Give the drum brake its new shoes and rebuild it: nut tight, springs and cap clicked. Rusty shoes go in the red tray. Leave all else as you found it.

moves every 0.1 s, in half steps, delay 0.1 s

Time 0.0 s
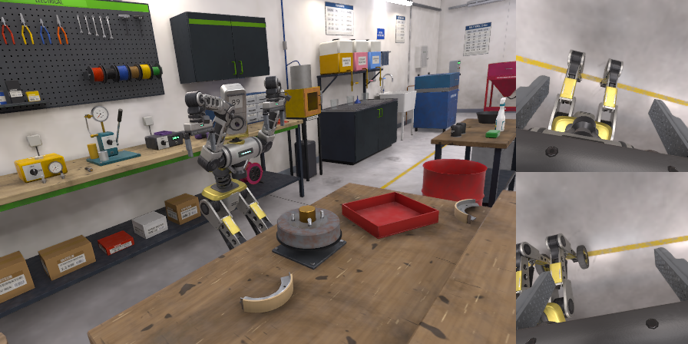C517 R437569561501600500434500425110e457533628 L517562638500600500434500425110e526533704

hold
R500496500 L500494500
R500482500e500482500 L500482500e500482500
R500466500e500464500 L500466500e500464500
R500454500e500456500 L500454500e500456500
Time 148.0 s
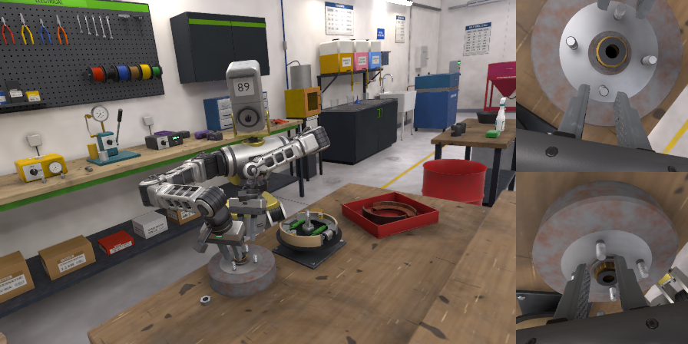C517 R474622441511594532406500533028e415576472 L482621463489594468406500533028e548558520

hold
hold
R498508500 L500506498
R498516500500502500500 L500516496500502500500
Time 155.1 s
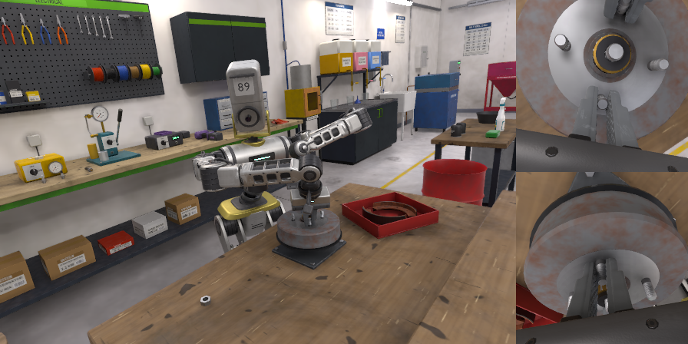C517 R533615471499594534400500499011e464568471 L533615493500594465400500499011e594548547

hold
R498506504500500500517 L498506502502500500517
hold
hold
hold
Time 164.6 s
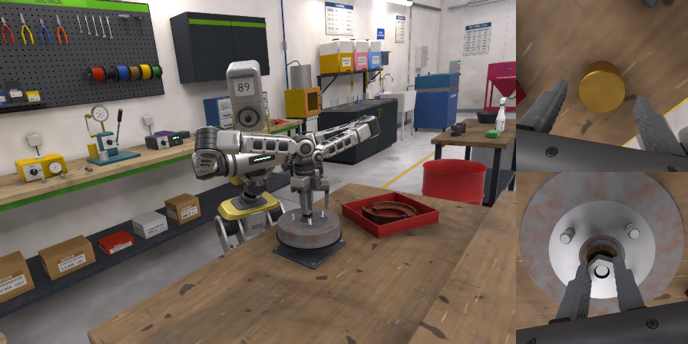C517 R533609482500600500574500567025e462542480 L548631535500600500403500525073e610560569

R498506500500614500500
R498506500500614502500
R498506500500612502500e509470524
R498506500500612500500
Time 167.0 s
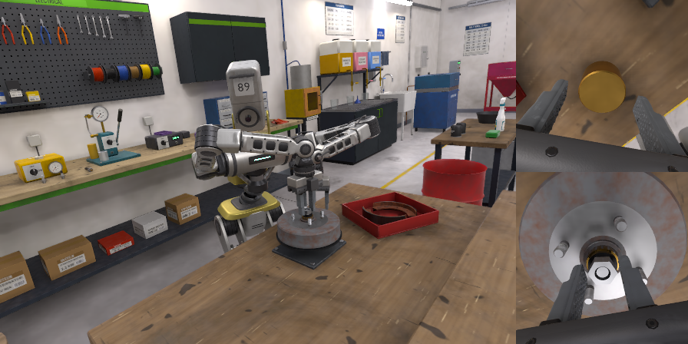C517 R533610482500600500569500573036e462544478 L548631535500600500403500525073e610560569

R500500500500386500500
R500500500500384500500
R500500500500384500500
R500500500500386500500
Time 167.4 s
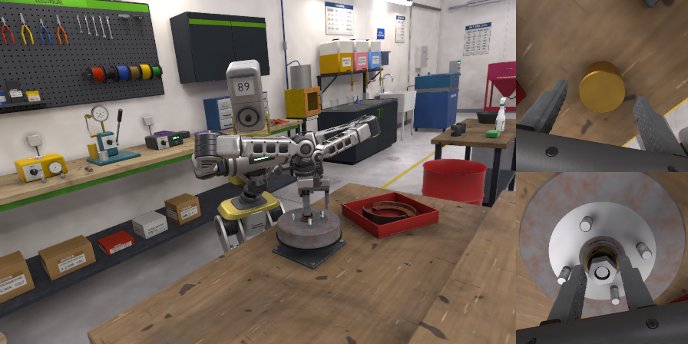C517 R533609482500600500478500597036e461549475 L548631535500600500403500525073e610560569

R500500500500386502500e500516494
R500500500500384502500
R500500500500384500500
R500500498502386500500
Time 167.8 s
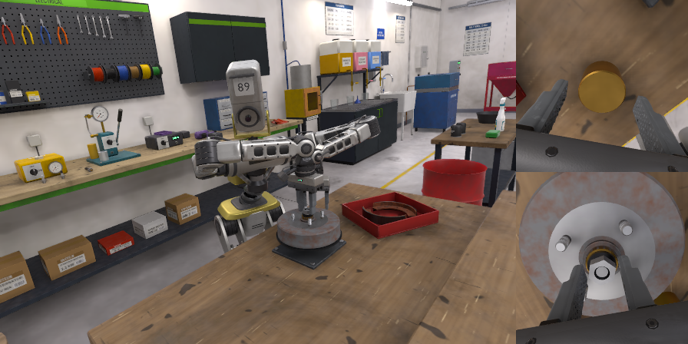C517 R533609482499600500416500555036e462554474 L548631535500600500403500525073e610560569

R500500500500386500500
R502500500500384500500e500514496
R500500500500384500500
R500500500500386500500
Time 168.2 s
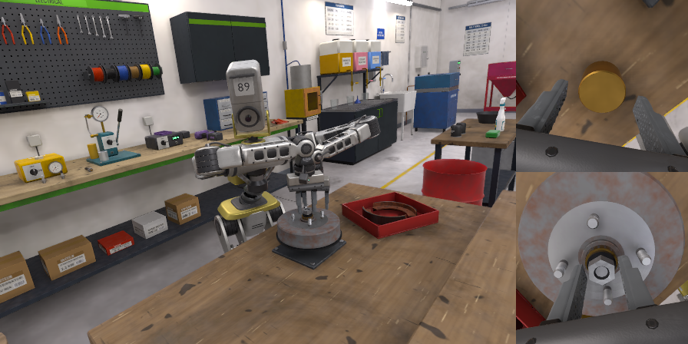C517 R533609481500600500404500472036e462557473 L548631535500600500403500525073e610560569

R500500500500392500500
R500500500500430500500
R500500500500472500464
hold
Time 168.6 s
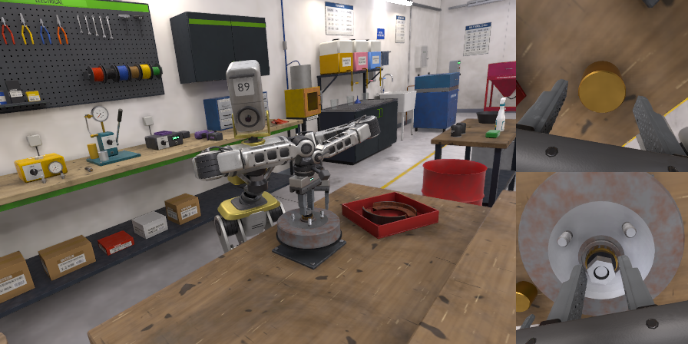C517 R533609482500600500440500420035e462560472 L548631535500600500403500525073e610560569

hold
hold
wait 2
R498500500500548502500e500486504
R498500500500598502500
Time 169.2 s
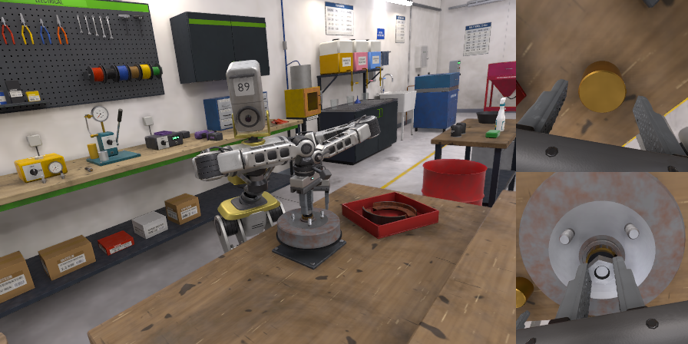C517 R533609482500600501437501422025e462559472 L548631535500600500403500525073e610560569

R498500500500616502500
R498500500500616502500
R498500500500616502500
R500500500500616500500e500476508
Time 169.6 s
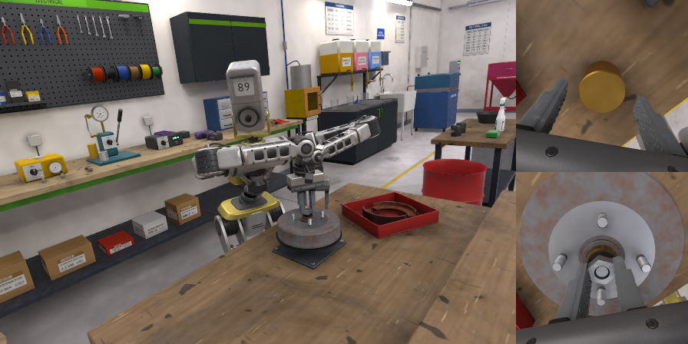C517 R533609482500600500400500497025e462556473 L548631535500600500403500525073e610560569

R500500500500614500500
R500500500500614500500
R500500500500616500500
R500500500500616500500
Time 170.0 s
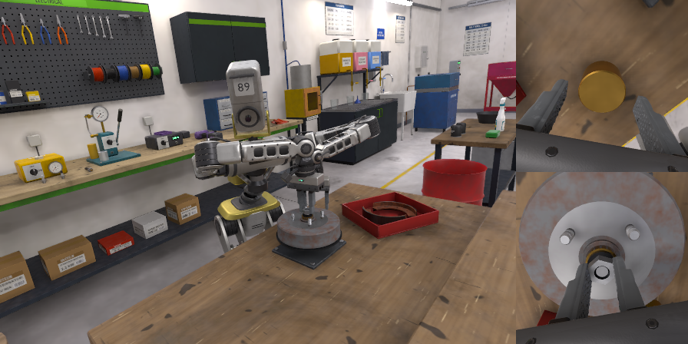C517 R533609482500600500433500574025e462551475 L548631535500600500403500525073e610560569

R500500500500616500500e502476510
R500500500500614500500
R500500500500614500500
R500500500500616500500e502474514
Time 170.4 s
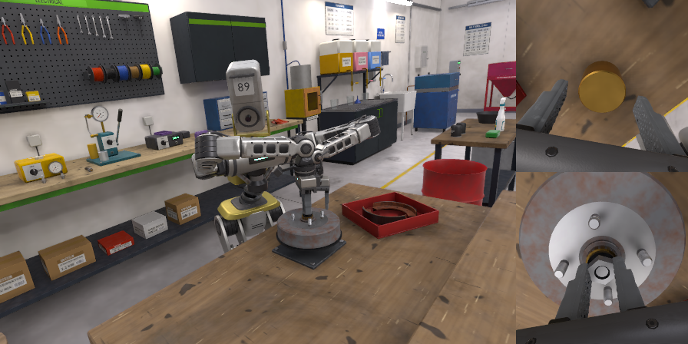C517 R533609482500600500514500599025e462547477 L548631535500600500403500525073e610560569

R500500500500616500500
R500502500500614500500
R500502498500614500500
R500502498500616500500
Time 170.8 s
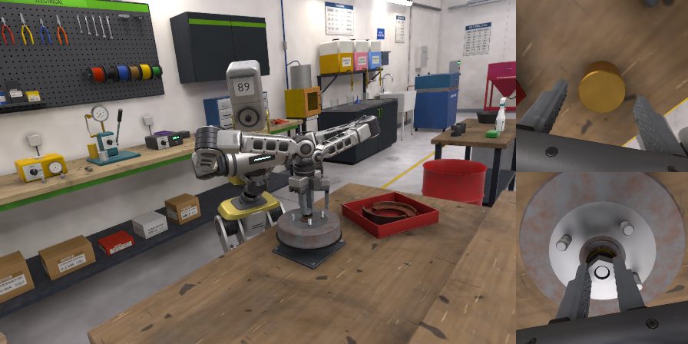C517 R533609482499600500585500553025e463541480 L548631535500600500403500525073e610560569

R500502498500616500500e505470522
R500502498500614500500
R498502498498614500500
R498502498498616500500
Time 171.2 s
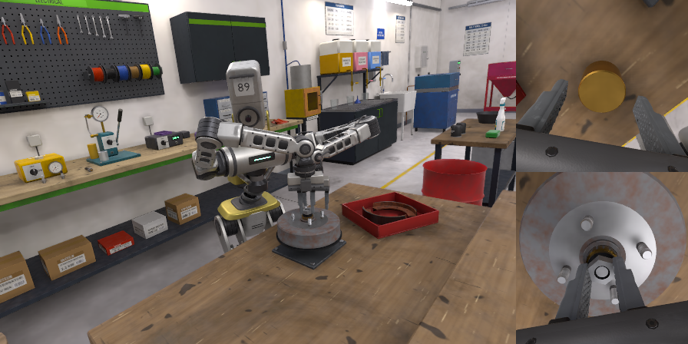C517 R533609482500600501595500470025e464535485 L548631535500600500403500525073e610560569

R498502500500616500500
R498502500500608502500
R498502500498568502500
R498502500498526500511
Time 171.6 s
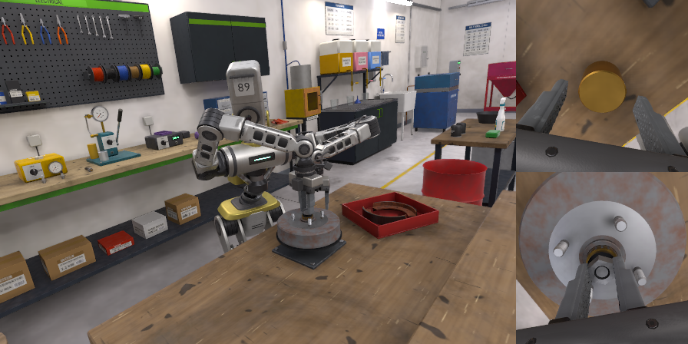C517 R533609482500600501544500410025e466530489 L548631535500600500403500525073e610560569

R498502500500506500500
hold
hold
R500498500498492502500
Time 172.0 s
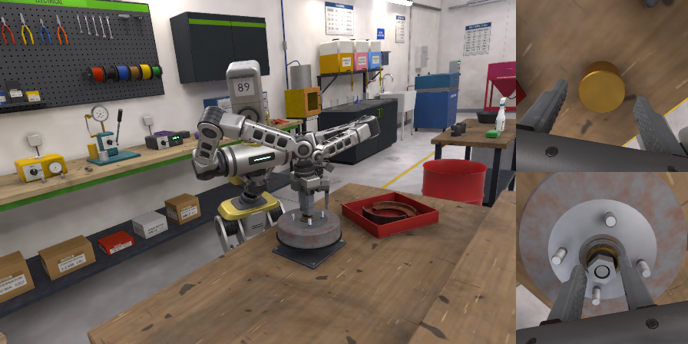C517 R533610482500600501538501408036e466530489 L548631535500600500403500525073e610560569

R500498500500452500500
R502500500500408500500
R500502498500388500500
R500500500500386500500
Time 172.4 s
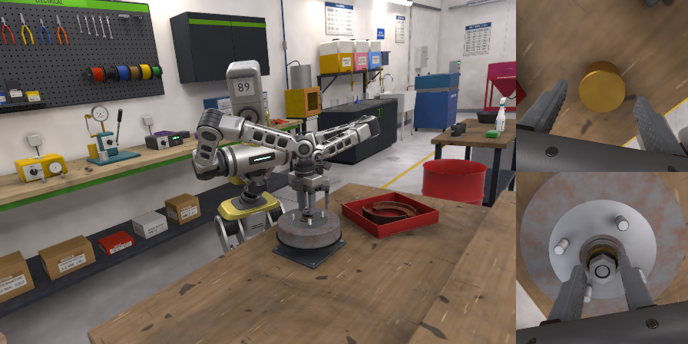C517 R533610482500600500576500435036e464534485 L548631535500600500403500525073e610560569

R500500500500386500500e493522480
R500500500500384500500
R500500500500384500500
R500500500500386500500
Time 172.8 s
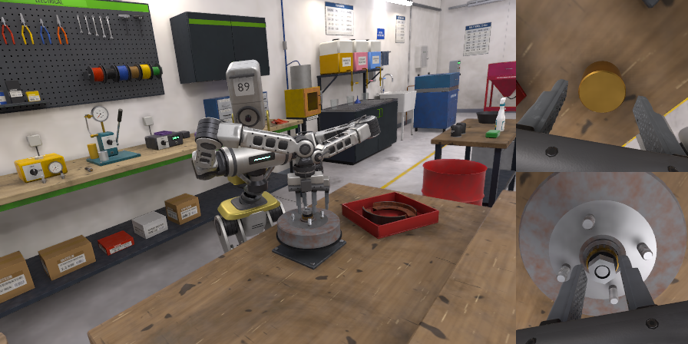C517 R533610482500600500599500516036e463540481 L548631535500600500403500525073e610560569

R500500500500386500500
R500500500500386500500
R500500500500386500500e498522488
R500500500500384500500
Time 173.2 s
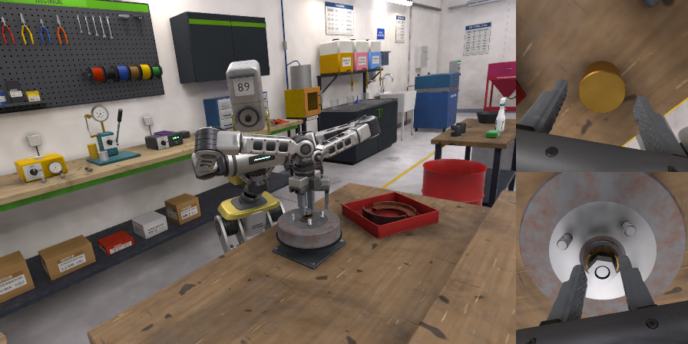C517 R533610482500600500552500586036e462546477 L548631535500600500403500525073e610560569

R500500500500384500500
R500500500500386500500
R500502500500386500500e500518492
R500500500500384500500
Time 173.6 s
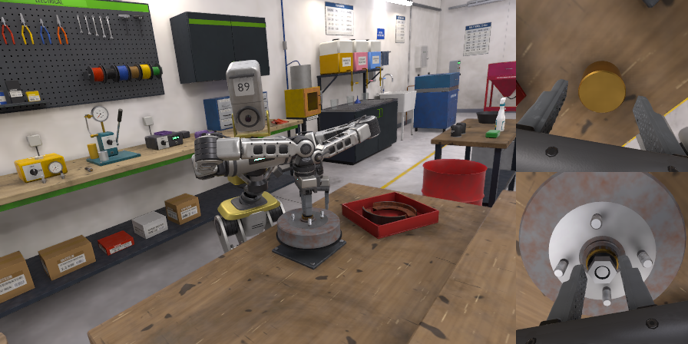C517 R533609482500600500468500595036e461551475 L548631535500600500403500525073e610560569

R500500500500384500500
R500500500500386502500
R500500500500386500500
R500500500500384500500e500512496
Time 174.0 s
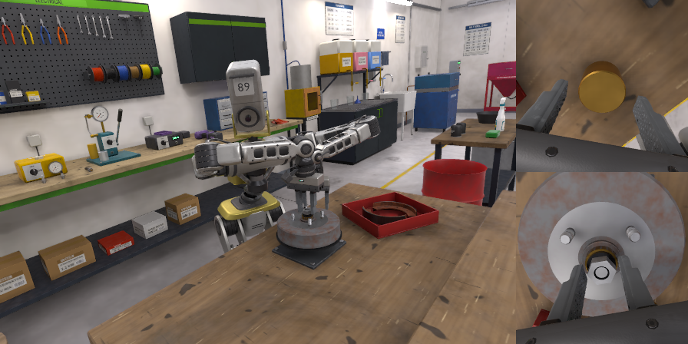C517 R533610482499600500407499536036e462555473 L548631535500600500403500525073e610560569

R500500500500384500500
R502500500500386500500
R500500500500386500500
R500500500500392500500
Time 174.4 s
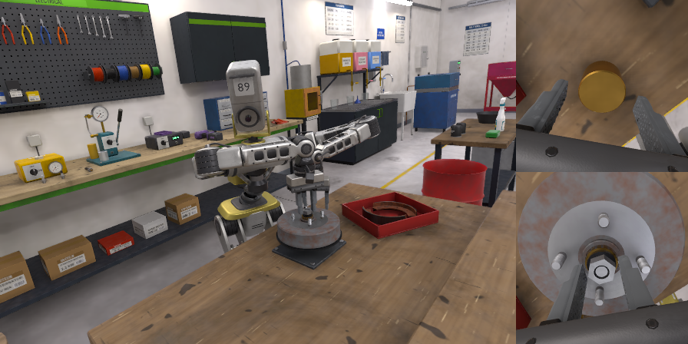C517 R533609482500600500412500452036e462559472 L548631535500600500403500525073e610560569

R500500500500430502500
R500500500500472502464
hold
hold
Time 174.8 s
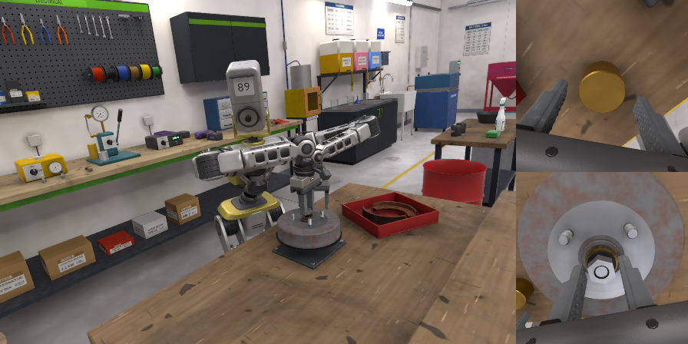C517 R533609482499600500440500420036e462560472 L548631535500600500403500525073e610560569

hold
hold
hold
hold
hold
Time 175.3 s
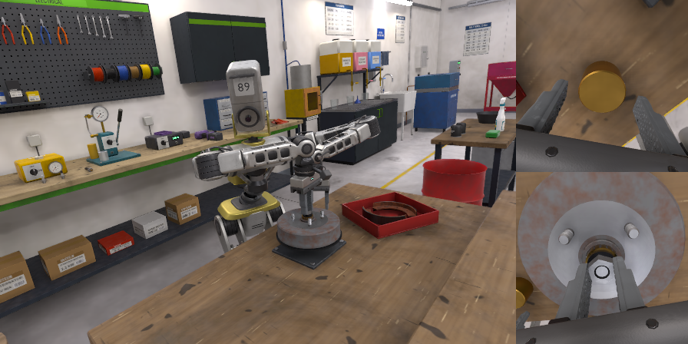C517 R533609482499600500440500420025e462560472 L548631535500600500403500525073e610560569

R500500498500548500500
R500502500500596500500e498482504
R500502500500614500500
R500502500500616500500
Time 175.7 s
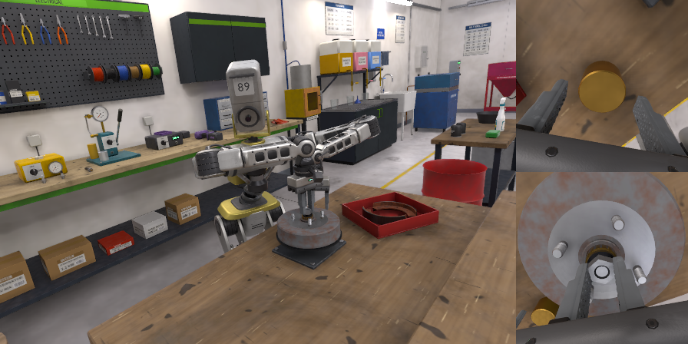C517 R533609482499600501406500465025e462557473 L548631535500600500403500525073e610560569

R500502498500616500500
R500502498498614500500
R500502498498614500500e498478508
R500502500500616500500
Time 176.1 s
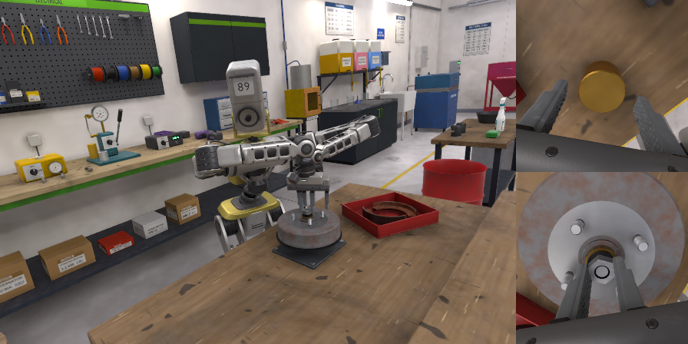C517 R533610482500600501413499549025e462554474 L548631535500600500403500525073e610560569

R500502500500616500500
R500502500498614500500
R500502500500614500500e502476510
R500502500500616500500
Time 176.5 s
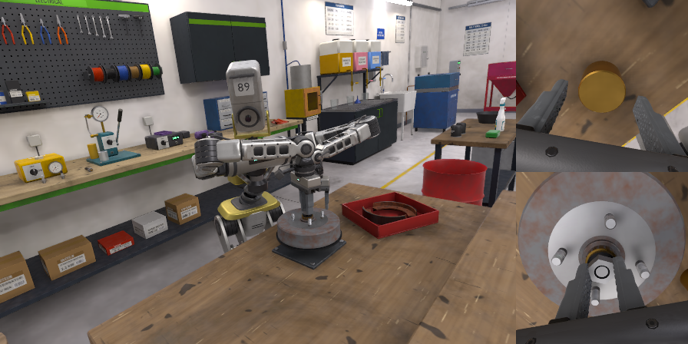C517 R533610482500600501481499598025e461549475 L548631535500600500403500525073e610560569

R500502500500616502500
R500502500500614500500
R498502500500614500500
R498502500500616502500e506472516
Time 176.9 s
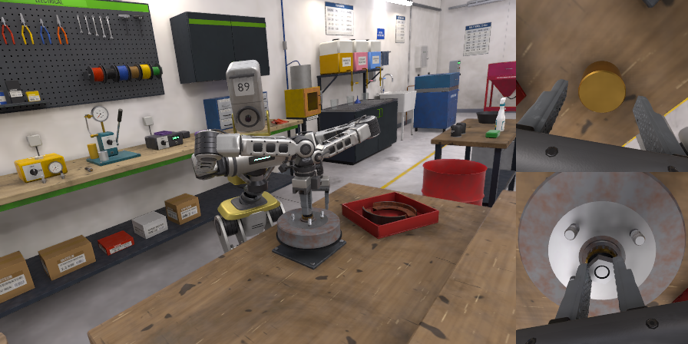C517 R533610482500600501563500578025e462545478 L548631535500600500403500525073e610560569

R500502500500616502500
R500502500500614500500
R498502500500614500500
R498502500500616502500
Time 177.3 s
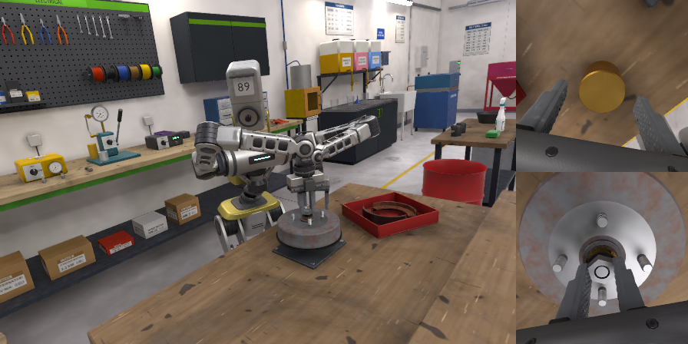C517 R533610482500600500600500502025e463539481 L548631535500600500403500525073e610560569

R498502500500616502500e511470526
R498502500500614500500
R498502500500614502500
R498502500500608502500
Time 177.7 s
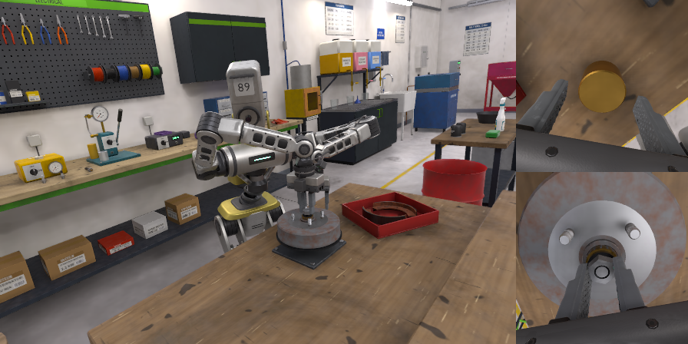C517 R533610482500600500566500424025e465533487 L548631535500600500403500525073e610560569

R498502500500570500500
R498502500500528500511
hold
hold
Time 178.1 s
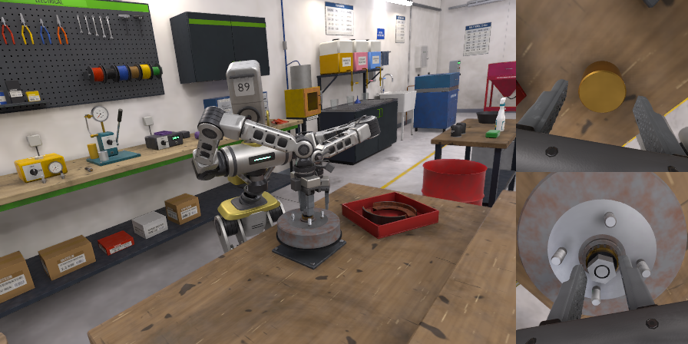C517 R533610482500600500538500407036e466530489 L548631535500600500403500525073e610560569

hold
R502500500500492500500
R502500500500452500500
R500500500500408500500
R500500500500388500500
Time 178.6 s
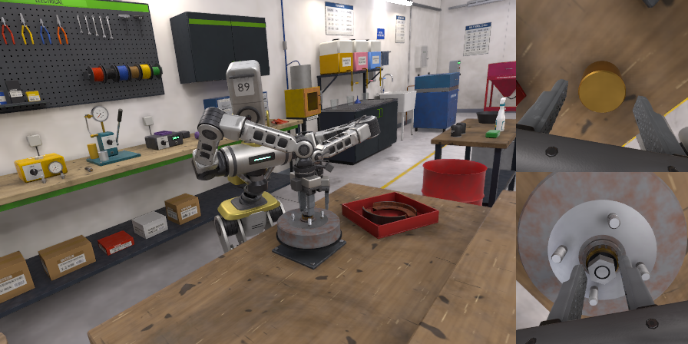C517 R533610482500600500568500427036e465533486 L548631535500600500403500525073e610560569

R500500500500384500500
R500500500500384500500
R500500498500386500500
R500500500500386500500e496522484
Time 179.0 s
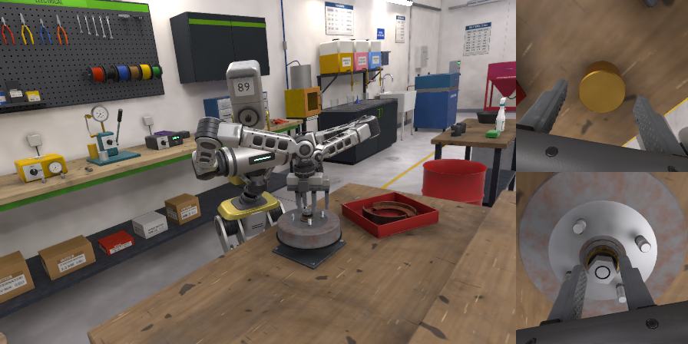C517 R533610482500600500600500494036e463540481 L548631535500600500403500525073e610560569

R500500500500386500500
R500500500500384500500
R500500500500384500500
R500500500500386500500
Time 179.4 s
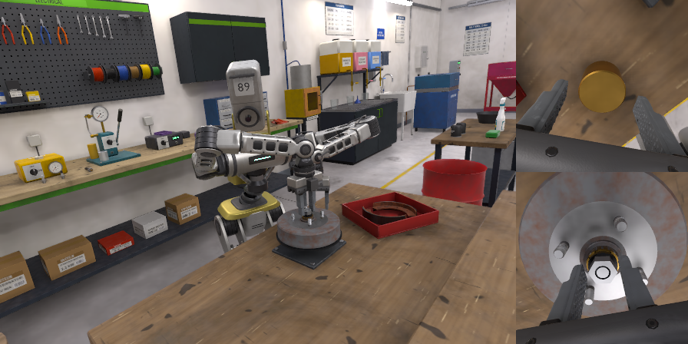C517 R533610482500600500569500573036e462545478 L548631535500600500403500525073e610560569

R500500500500386500500
R500500500500386500500e500518492
R500500500500384500500
R500500500500384500500
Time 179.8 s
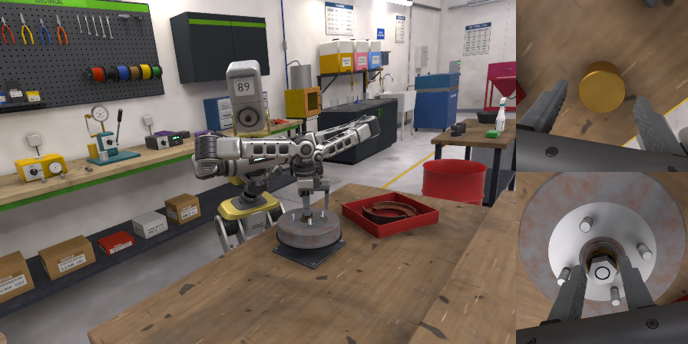C517 R533610482500600500489500599036e461550475 L548631535500600500403500525073e610560569

R500500500500386500500
R500500500500386500500
R500500500500384500500e502516494
R500500500500384500500
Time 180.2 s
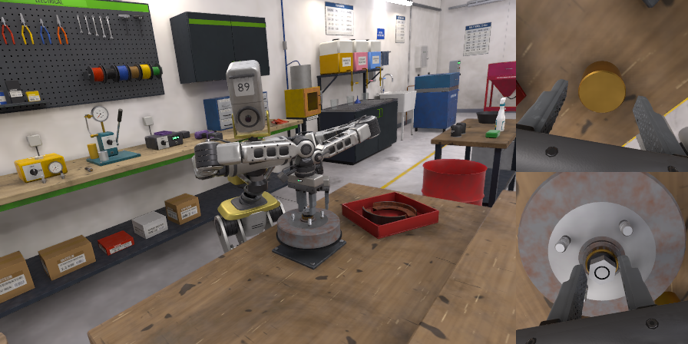C517 R533610482500600500417500555036e461554473 L548631535500600500403500525073e610560569

R500500500500386500500
R500502500500386502500
R500500500500384500500e502514496
R500500500500384500500
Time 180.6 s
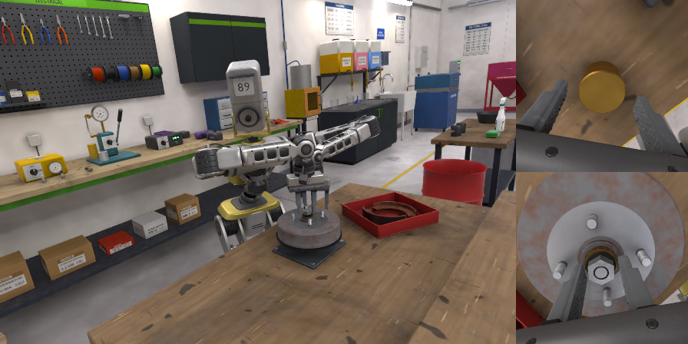C517 R533610482500600500404500472036e462558472 L548631535500600500403500525073e610560569

R500500500500392500500
R502500500500432500500
R500500500500474500464
R500500500500494500500
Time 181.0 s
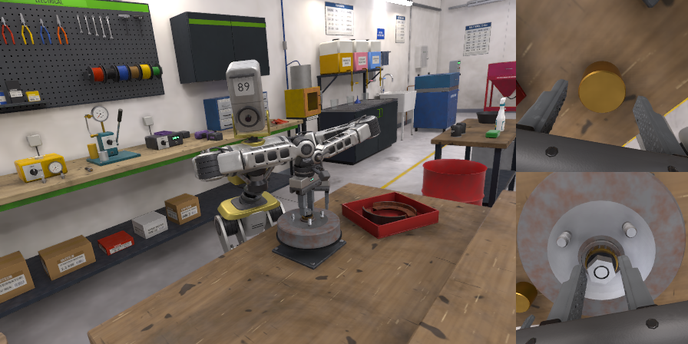C517 R533610482500600500439500421036e462560472 L548631535500600500403500525073e610560569

hold
hold
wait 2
R500500500500548500500
R500500500500596500500e498484504
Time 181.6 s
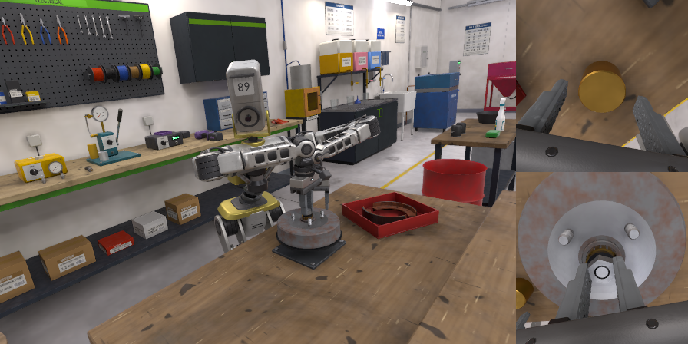C517 R533610482500600500436500423025e462560472 L548631535500600500403500525073e610560569

R500500500500614500500
R500500500500614500500
R500500500500614500500e500480506
R500500500500616500500
